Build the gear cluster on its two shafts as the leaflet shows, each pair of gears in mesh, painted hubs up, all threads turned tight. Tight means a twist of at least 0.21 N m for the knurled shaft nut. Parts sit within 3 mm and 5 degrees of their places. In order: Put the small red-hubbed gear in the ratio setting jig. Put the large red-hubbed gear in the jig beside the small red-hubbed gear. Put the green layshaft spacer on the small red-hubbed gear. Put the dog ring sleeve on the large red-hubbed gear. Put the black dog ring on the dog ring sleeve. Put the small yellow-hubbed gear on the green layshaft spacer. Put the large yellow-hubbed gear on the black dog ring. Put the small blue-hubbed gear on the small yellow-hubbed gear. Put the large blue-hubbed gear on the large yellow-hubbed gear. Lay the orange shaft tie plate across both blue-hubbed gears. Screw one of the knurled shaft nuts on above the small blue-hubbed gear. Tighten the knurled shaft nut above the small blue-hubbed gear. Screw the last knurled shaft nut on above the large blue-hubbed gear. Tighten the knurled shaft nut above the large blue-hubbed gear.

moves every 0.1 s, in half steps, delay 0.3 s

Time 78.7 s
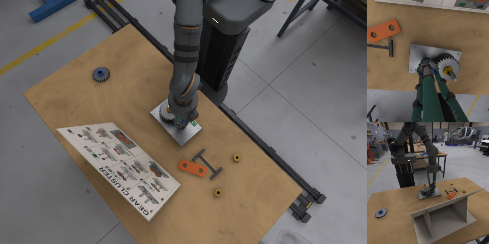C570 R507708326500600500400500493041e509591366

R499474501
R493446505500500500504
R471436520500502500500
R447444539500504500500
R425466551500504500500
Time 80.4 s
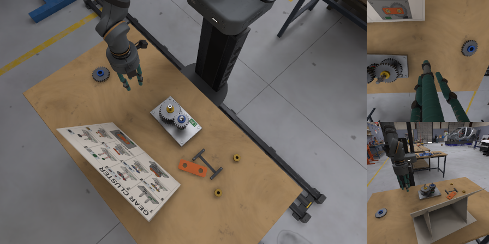C570 R452696364500600500400500504045e474580398

R413522559500506500500
R413528559
R414534558500504503500
R420544554500504503500
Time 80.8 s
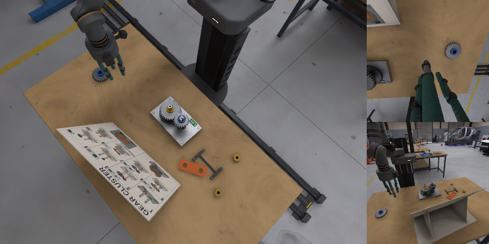C570 R432701378501600500400501508045e462585406

R427552550500504503500
R441554539
R459552528
R477540514
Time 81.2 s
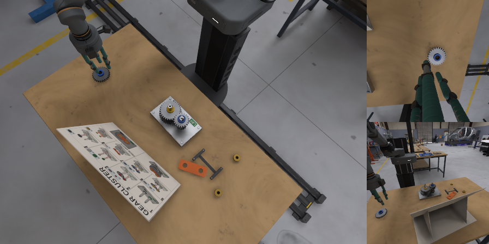C570 R414710390501600500401501511045e449595413

R486528507
hold
R500504500
hold
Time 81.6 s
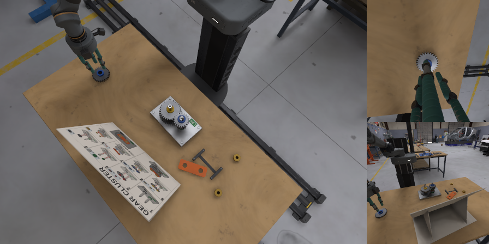C570 R408719394500600500401500511045e443603414

hold
hold
hold
hold
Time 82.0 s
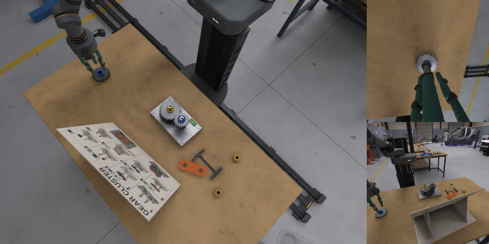C570 R408720394500600500401500511045e443603414

R499516499
R497532497
R498538496
R498536496
R499530499
R499522501500502500479
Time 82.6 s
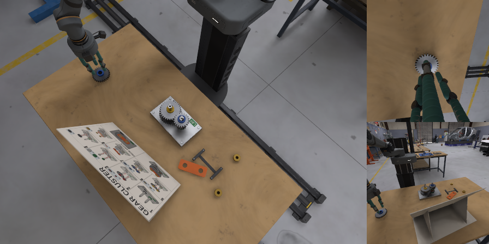C570 R408724394500600500401500511045e442607413

R499512501
R500504500
hold
R500500500
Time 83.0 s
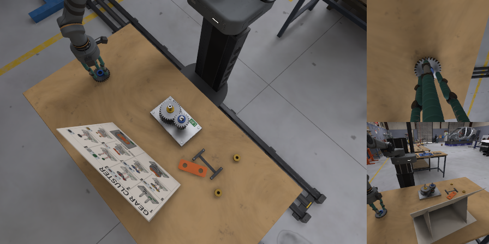C570 R407730394500600500401500512041e441612412

hold
hold
R500474500500498500490
R501446499
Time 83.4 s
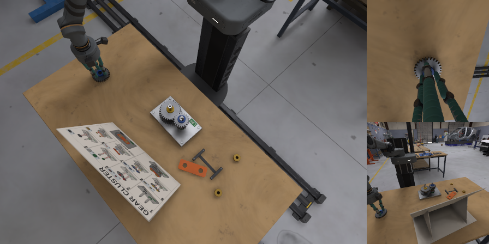C570 R407731394500600500401500512032e441612412

R511416494
R526400486500502500500
R544404472
R561418461500502500500e552436493
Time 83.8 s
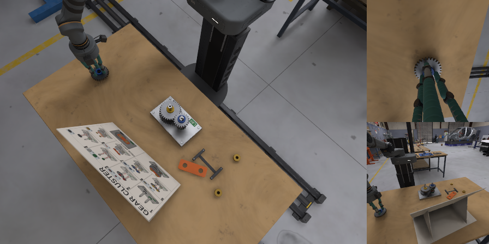C570 R408723393500600500401500511032e444603413

R574434453501504499500
R582446453500506497500
R586458448499506499500
R589466445500504500500
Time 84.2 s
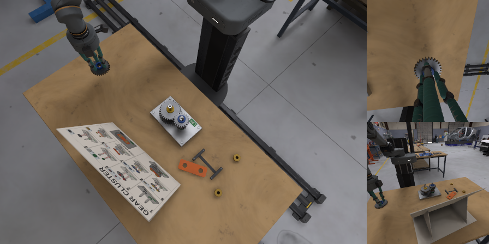C570 R418704387499600500401499513032e455588412

R590472444501504499500
R592476445501506499500
R592482445500506497500
R593484443499506499500
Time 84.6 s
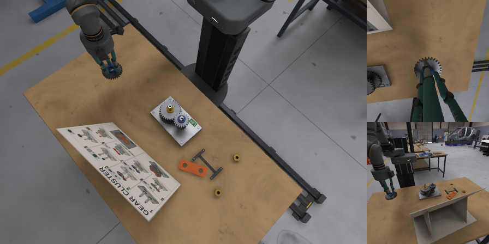C570 R437696375499600500401499517032e468580406

R593488443500506500500
R593490443500506500500
R592492445501506499500
R590494444499506499500
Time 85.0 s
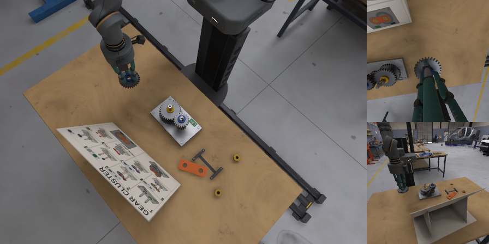C570 R457692363499600500402500522032e481576398

R590496444499506499500
R587496447500504500500
R575498454500504500500
R562500464499504499500
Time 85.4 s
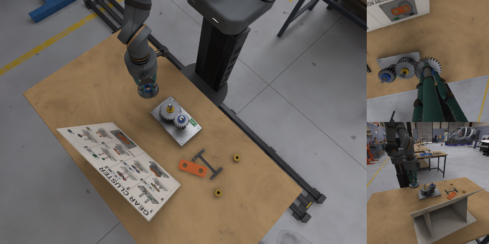C570 R478691350500600500404500527032e493576389

R540506476
R519510488
R508506497
hold
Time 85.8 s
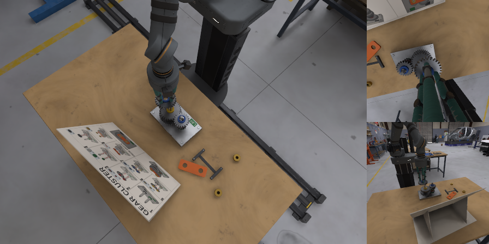C570 R493692341500600500404500530032e501577382

hold
R499496501500502500500
hold
hold
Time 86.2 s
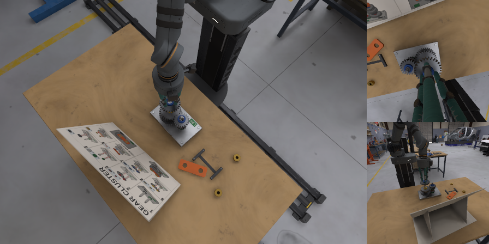C570 R495694340500600500404500529032e501578381

hold
R500506500500494500500
R500516500500488500500
R499522499500490500500
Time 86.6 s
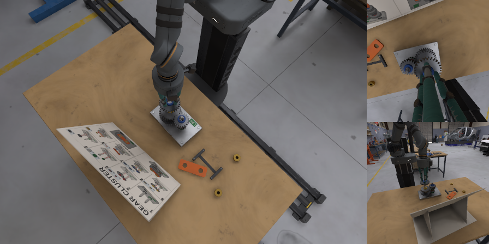C570 R495694340500600500405500530032e501578381

R500520500500492500500
R500518500
R501518501
R501522501
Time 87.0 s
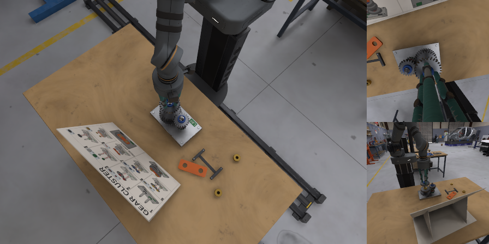C570 R495698340500600500403500524032e500580379

R499522499
R500520500
R500514500
R499512501
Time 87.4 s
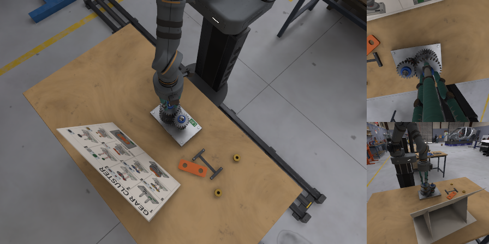C570 R495703340500600500403500522032e500583376

R500510500
R500506500
hold
hold
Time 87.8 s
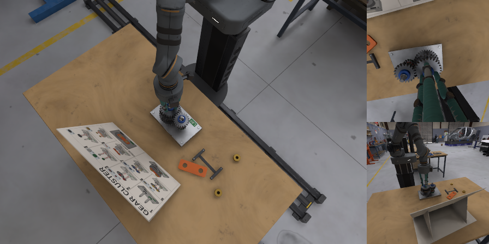C570 R495707340500600500403500523032e500586374

R500496500
hold
hold
hold
R500500500500500500510
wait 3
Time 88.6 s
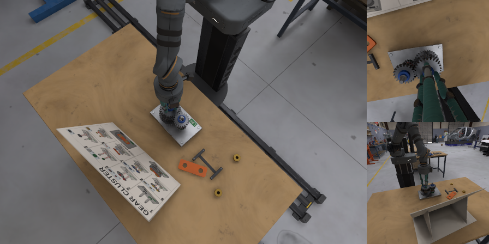C570 R495708340500600500403500523032e500586374

hold
hold
R499480501
R500458500
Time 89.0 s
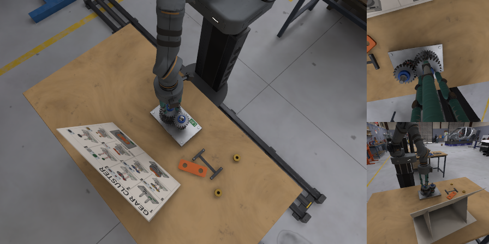C570 R495707340500600500403500522042e500586374

R500446500
R501446501
R500460500
R499476499
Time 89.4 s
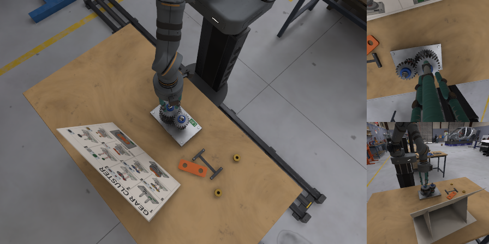C570 R495700340500600500403500522042e500581378

R499488499
hold
hold
hold
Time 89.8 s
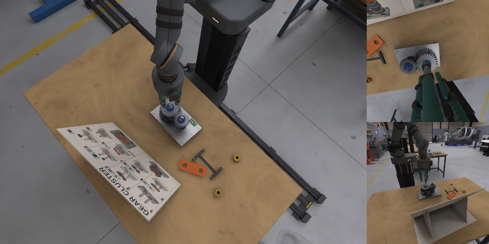C570 R495693340500600500403500522042e501578381

B500503500
B500512500
B500525500
B499538500
B499548500
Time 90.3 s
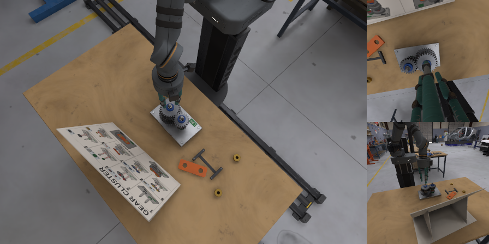C570 R495693339500600500403500522042e502578380

B500555500
B500560500
B500562500
B500561500
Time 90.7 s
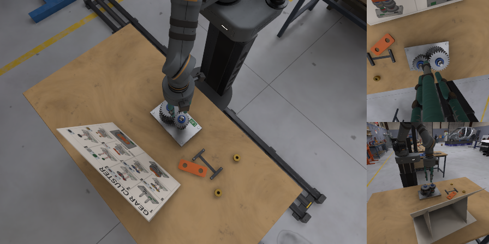C570 R508693326500600500403500522042e516578365

B499557500
B499550500
B500540500
B500529500
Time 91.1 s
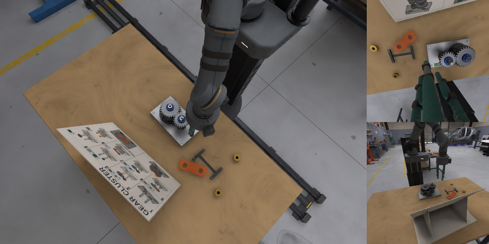C570 R526694306500600500403500522042e534578345

B500516500
hold
hold
hold
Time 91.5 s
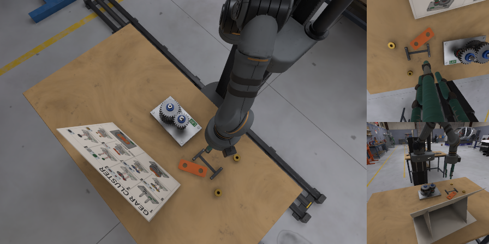C570 R537694293500600500403500522042e543578335

hold
hold
hold
hold
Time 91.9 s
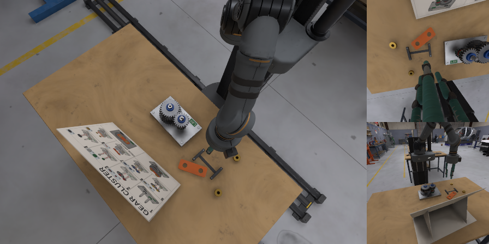C570 R536693294500600500403500523042e543578335

R491508495500494500534
R482518487500484500500
R473528479500478500500
R466538475500474500500
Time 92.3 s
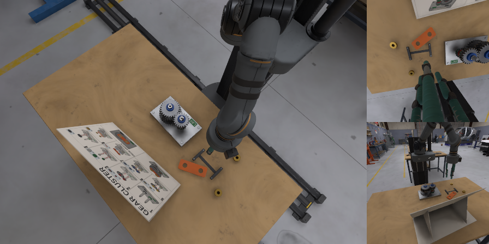C570 R537694294500600500402500522042e543578334

R462546474500470500500
R460552473499468501500
R463560472497472500500
R466564475497476500500
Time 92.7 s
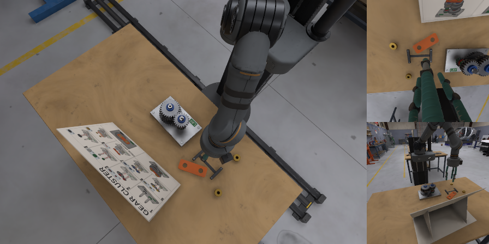C570 R530701289500600501400500504067e538586328

R472558480499484501500
R481548486499490501500
R490536491
R496522496
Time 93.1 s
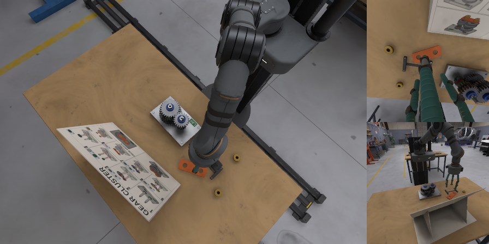C570 R523714284501600501401501484076e533598321

R499510499
hold
hold
hold
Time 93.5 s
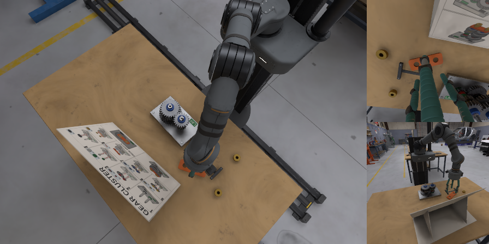C570 R520721282500600500402500481076e531603319

hold
R490518502
R480536504
R485544502
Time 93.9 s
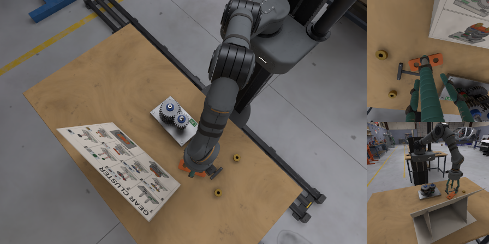C570 R520721282500600500402500481076e532603319

R494544500
R500538500
R501528499
R500516500
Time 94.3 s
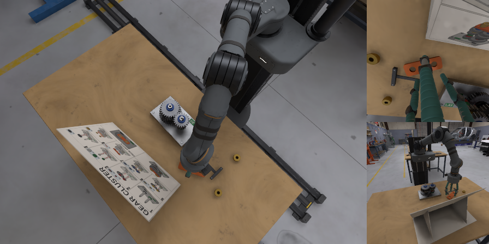C570 R518730282500600500402500481076e529610317

hold
hold
R501500499500500500477
R501500499
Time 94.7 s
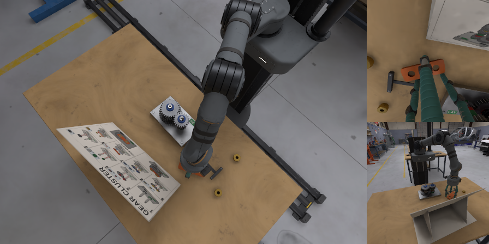C570 R518734282500600500402500481076e529613316

R500500500
hold
hold
hold
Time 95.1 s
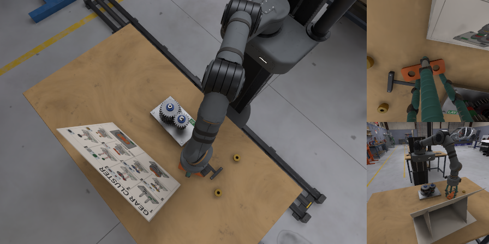C570 R518734282500600500402500481063e529613316

hold
hold
R500474500
R500444500
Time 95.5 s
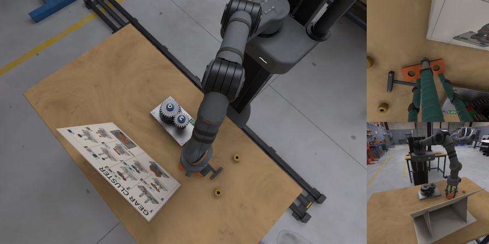C570 R518734282500600500402500481062e529613316

R499416504
R498400509
R494394516501502499500
R492396527501506499500
